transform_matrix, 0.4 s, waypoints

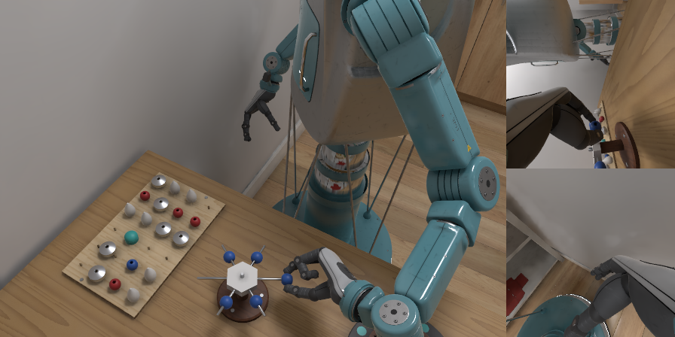R 195 -227 562, -16 77 -61, 78 -28 -56, 96, tips 15 -12 123, 21 106 124, 4 106 125. L 223 448 839, 77 -23 -60, 12 97 -21, 7, tips 15 -31 124, 15 -61 125, 7 -44 63. Base. Camera 333 858 1598, -7 -67 -74, -99 10 0
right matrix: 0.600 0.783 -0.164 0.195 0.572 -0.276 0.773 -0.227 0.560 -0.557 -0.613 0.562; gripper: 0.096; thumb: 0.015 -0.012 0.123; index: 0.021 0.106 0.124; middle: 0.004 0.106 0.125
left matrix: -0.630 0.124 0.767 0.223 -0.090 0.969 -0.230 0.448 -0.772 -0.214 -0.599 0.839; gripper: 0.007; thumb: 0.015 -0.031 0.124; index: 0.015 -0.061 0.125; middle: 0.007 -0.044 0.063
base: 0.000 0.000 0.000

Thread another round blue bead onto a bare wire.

left matrix: -0.630 0.124 0.767 0.248 -0.090 0.969 -0.230 0.445 -0.771 -0.214 -0.599 0.839; gripper: 0.000; thumb: 0.016 -0.043 0.121; index: 0.017 -0.050 0.121; middle: 0.007 -0.045 0.063
